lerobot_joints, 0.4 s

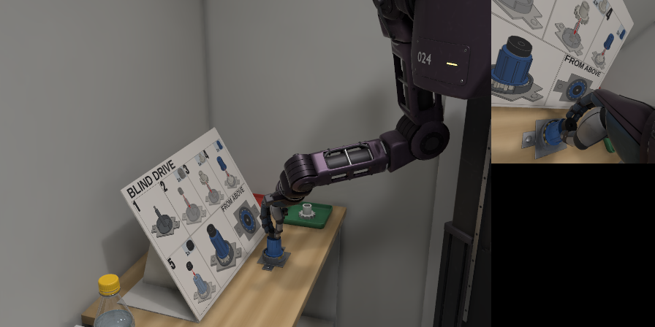R joints -23 3 15 103 -29 -72 80, 244 -348 75, 0 0 -100, 9 -100 0, 21, tips 13 23 104, 20 55 106, 5 57 105, -8 34 55, -17 33 50. Torso joints 903. Base. Camera 728 666 674, -36 -86 -36, -92 39 -2
{"j1.pos": -22.6, "j2.pos": 3.0, "j3.pos": 14.9, "j4.pos": 102.8, "j5.pos": -28.5, "j6.pos": -72.1, "j7.pos": 79.7, "grip.pos": 26, "thumb_x.pos": 12.9, "thumb_y.pos": 23.0, "thumb_z.pos": 104.4, "index_x.pos": 19.9, "index_y.pos": 55.0, "index_z.pos": 105.6, "middle_x.pos": 5.5, "middle_y.pos": 57.2, "middle_z.pos": 104.8, "ring_x.pos": -8.1, "ring_y.pos": 33.8, "ring_z.pos": 55.1, "little_x.pos": -17.5, "little_y.pos": 33.1, "little_z.pos": 50.2, "t1.pos": 903.0, "forward.pos": 0.0, "left.pos": 0.0, "turn_left.pos": 0.0}

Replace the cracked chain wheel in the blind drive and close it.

{"j1.pos": -36.4, "j2.pos": 26.0, "j3.pos": 3.1, "j4.pos": 104.5, "j5.pos": -11.4, "j6.pos": -45.1, "j7.pos": 63.8, "grip.pos": 4, "thumb_x.pos": 13.2, "thumb_y.pos": 38.3, "thumb_z.pos": 100.0, "index_x.pos": 18.8, "index_y.pos": 49.4, "index_z.pos": 104.1, "middle_x.pos": 5.5, "middle_y.pos": 50.5, "middle_z.pos": 103.5, "ring_x.pos": -8.1, "ring_y.pos": 33.8, "ring_z.pos": 51.9, "little_x.pos": -17.6, "little_y.pos": 33.2, "little_z.pos": 46.8, "t1.pos": 903.1, "forward.pos": 0.0, "left.pos": 0.0, "turn_left.pos": 0.0}
